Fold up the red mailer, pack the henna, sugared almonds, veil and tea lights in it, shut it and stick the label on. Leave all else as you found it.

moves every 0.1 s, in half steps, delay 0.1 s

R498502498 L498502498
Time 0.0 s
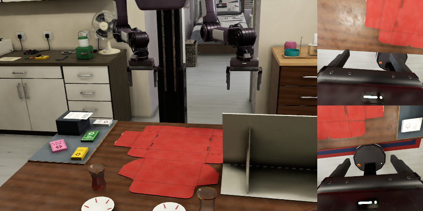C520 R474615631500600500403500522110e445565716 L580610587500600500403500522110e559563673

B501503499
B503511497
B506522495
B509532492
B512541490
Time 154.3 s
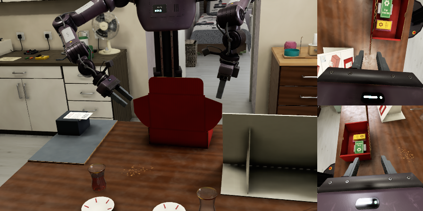C520 R462614575574564481473502404059e386544655 L549603550479597508527498596034e586514612

hold
R502504498500502500497
R502502498
R500500498500500500497
hold
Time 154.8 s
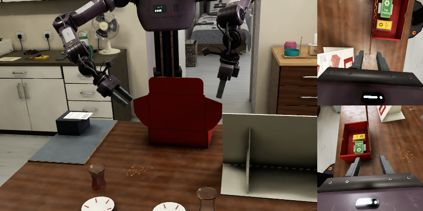C520 R462614575574564480473502404050e386544655 L549603550479597507527499596034e586514612

R502502498500500502497
hold
R502502498500500500497 L502504498
L504504497
R500502498500500500497
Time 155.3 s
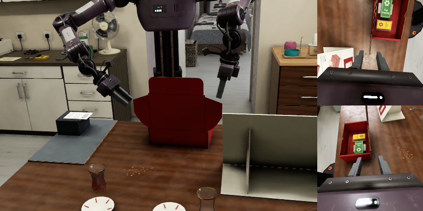C520 R462614575574564480473501404044e386544655 L549603550479597507527499596034e586514612

L502504498
R502502500500500500497
hold
R508508497500500500496 L500510498
R517516493 L496522501
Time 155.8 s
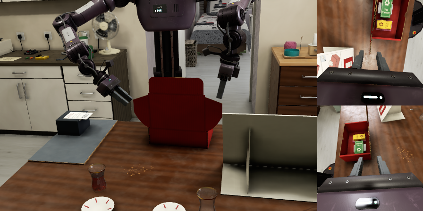C520 R462614575574564480473501404034e386545655 L550603550479597507527499596034e586514612

R529526489 L494538501
R538534486 L490552502
R538534486 L490554504
R531528489 L492542503
R519518493500498500500 L496526501
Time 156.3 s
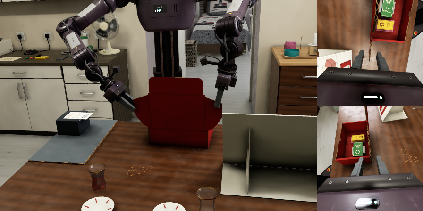C520 R470622573574564480473501404034e392551651 L547615551479597508527498596034e583521612

R508508497 L498512498
hold
L502502498
R502504498500500500466 L502502498500498500466
R502502498 L502502498
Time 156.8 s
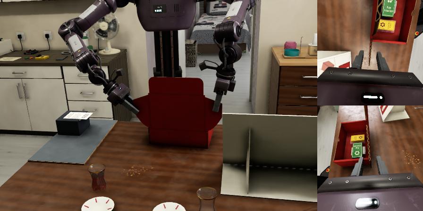C520 R472623572574564481474501404034e393552650 L547617552479597507527499596034e583522612

L502504498500500500500
hold
hold
hold
hold
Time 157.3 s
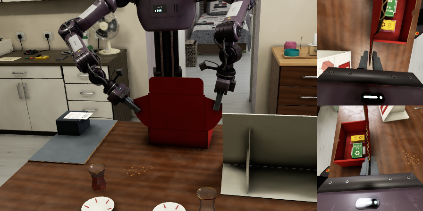C520 R472623572574564481474501403002e393552650 L547617552479597507526499596003e583522612

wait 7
R502502498
hold
hold
R504502499500506502500 L500502500500494500500
R505504503498512502500 L501502504498488500500
R507504509496522503500 L502502510498480500500
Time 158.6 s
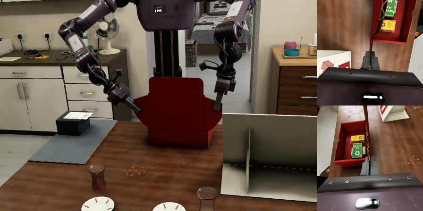C520 R472623572574564478471501404002e392552652 L547617552479597506523499597002e586522613

R508504511496530503500 L502502514498470500500
R510504513496534501500 L503502516496464503500
R510504515496536501500 L501504516496464503500
R512504514496538501500e489500534 L500504514496464503500
R514504512496538501500 L498504514496462503500
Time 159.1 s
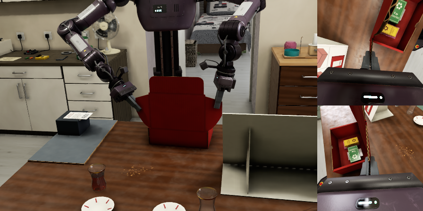C520 R474623577561563452440497420002e387552664 L547617557477597494490504599002e599524619

R514504510496536501500 L498504514497462505500
R516506510496536499500 L496504515497462505500
R516506510496538499500 L496504515497462505500
R516506512496536499500 L494504515497464505500e523504519
R518506509496536499500 L494504513497464505500
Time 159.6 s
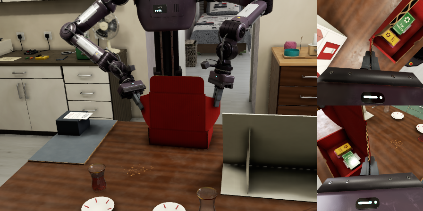C520 R477623580542560432418494443002e390558671 L547617561478596484458506591002e608527625

R517506507496536499500 L494504513497464505500
R517506507496536499500 L492506513497464507500
R517506505495536497500 L492506511497464507500
R517506505495536497500 L490506512497464507500
R517506503495536497500 L490506512497464507500
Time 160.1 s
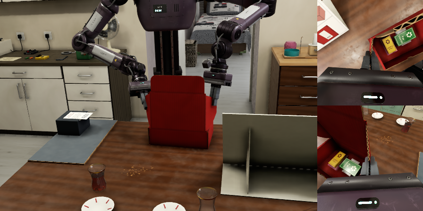C520 R481624582516556419403494476002e405574677 L545618565482595473429506570002e611531630

R519506503495536497500 L489506510497464507500
R518506501495534497500 L489506508497464507500
R518506501495534497500 L489506508497464509500
R516504499495536495500 L489504508497466509500e501508504
R516504499495536495500e603526510 L487504506497466507500e496506499
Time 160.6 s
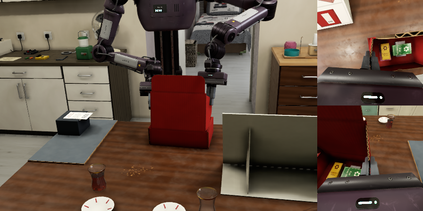C520 R485625583489551415401497512002e431586678 L542619568487593465408502540002e611534631

R516506499493534495500e607518524 L487506506495466507500
R513510504486526498500e588510531 L491510509489474510500
R509514509480516501500e560502533 L496514515481486509500
R506518513473504506500e538498536 L501520520473496508500
R504522515467496509500e528496538 L505524521467502509500
